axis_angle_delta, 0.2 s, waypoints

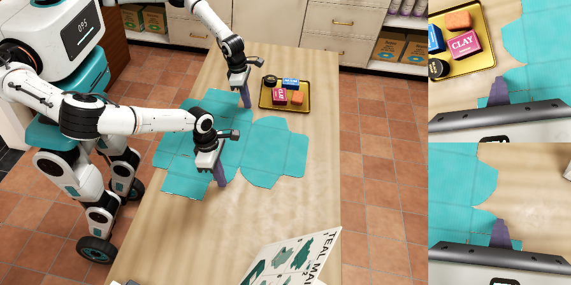R 603 -195 15, 25 -2 -97, -7 -100 1, 0. L 629 189 15, 26 0 -97, -7 -100 -2, 0. Base. Camera 717 -826 889, -15 66 -73, 98 21 -1

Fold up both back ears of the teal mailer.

right position: 1.7 -2.6 0.0; rotation: 0.94 -0.35 0.01 0.4
left position: 1.7 -3.4 -0.1; rotation: -0.90 -0.22 -0.37 1.2
base: 0.0 0.0 0.0
